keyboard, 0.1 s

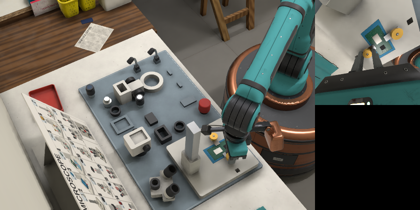R 204 1129 637, 0 100 0, -12 0 99, 25. Camera 1183, -1 80 59, 100 2 0

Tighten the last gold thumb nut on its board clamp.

> e7 x25
